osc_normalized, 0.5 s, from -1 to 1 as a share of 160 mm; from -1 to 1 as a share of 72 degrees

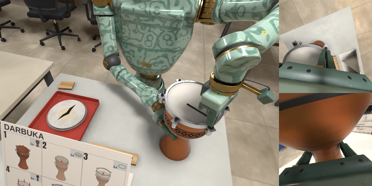R 486 222 129, 63 77 -10, 77 -63 0, 82. L 569 264 335, 7 12 -99, 83 -56 -1, 5. Base. Camera 895 109 732, -68 -12 -72, -23 97 5

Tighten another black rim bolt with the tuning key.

[0.000, 0.000, 0.000, 0.000, 0.000, 0.000, -0.30, -0.007, 0.036, 0.005, -0.062, 0.075, -0.446, 0.99, 0.000, 0.000, 0.000]
